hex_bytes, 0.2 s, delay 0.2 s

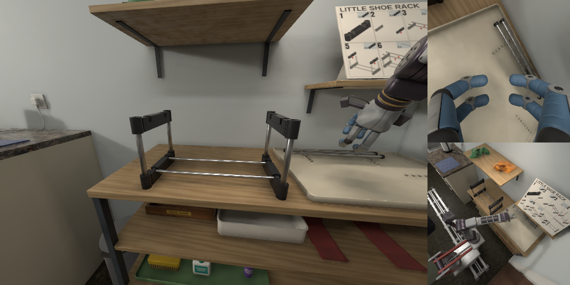R 447 140 451, 9 82 57, 62 -50 61, 32, tips 18 -24 131, 18 24 131, -18 24 130, -18 -25 131. Base. Head 7 18. Camera 271, 0 31 95, 100 0 0

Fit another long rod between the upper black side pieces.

8558E39C57CF82962DBDE800800800800800800800800800800800800800800800800800
